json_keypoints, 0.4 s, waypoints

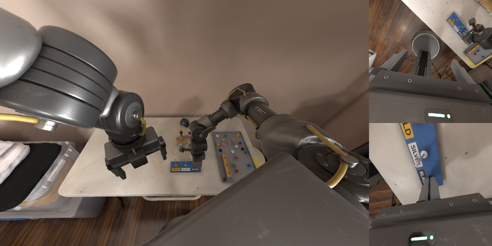R 386 -256 55, 0 0 -100, 89 -46 0, 2. L 317 -10 430, 0 0 -100, 0 -100 0, 110. Base. Camera 120 -38 779, 60 -32 -73, -47 -88 0
{"right": {"points": [385.4, -256.2, 174.9, 375.9, -251.2, 54.9, 395.6, -261.5, 55.0]}, "left": {"points": [316.8, -9.8, 550.0, 316.8, -74.8, 430.0, 316.7, 55.2, 430.0]}, "base": [0.0, 0.0, 0.000]}

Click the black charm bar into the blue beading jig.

{"right": {"points": [385.4, -256.2, 164.9, 376.7, -251.5, 44.8, 394.7, -260.9, 44.9]}, "left": {"points": [316.8, -10.0, 550.0, 316.8, -75.0, 430.0, 316.8, 55.0, 430.0]}}
